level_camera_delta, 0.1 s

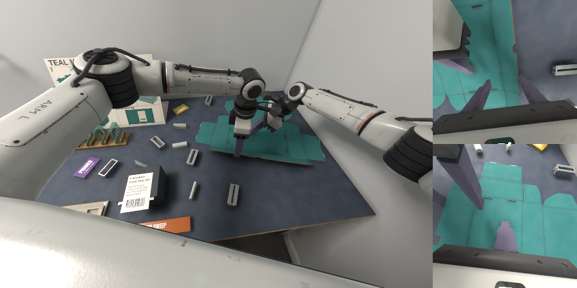R 149 489 451, -48 87 14, 24 -3 97, 0. L 88 452 352, 1 100 3, -17 3 -98, 79. Base. Head 12 52. Camera 508, 0 79 62, 100 0 0

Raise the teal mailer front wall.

R502523492495499498501 L500492514504499499498 B500500500 E499500
